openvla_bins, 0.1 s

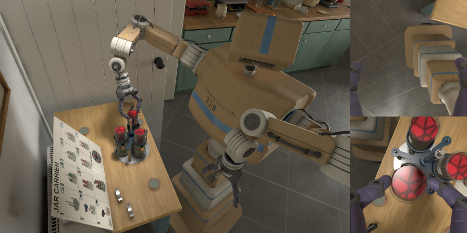R -201 -16 1052, 16 87 47, -73 43 -53, 46, tips 0 -31 146, 0 31 146. L 150 237 756, -10 71 70, -62 -59 52, 126, tips 0 75 146, 0 -74 147. Base. Camera 955, 10 -71 -70

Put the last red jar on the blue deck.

128 128 128 128 128 128 64 128 128 128 128 128 128 128 128 128 128 128 128 255 128 128 128 128 128 128 128 128 128
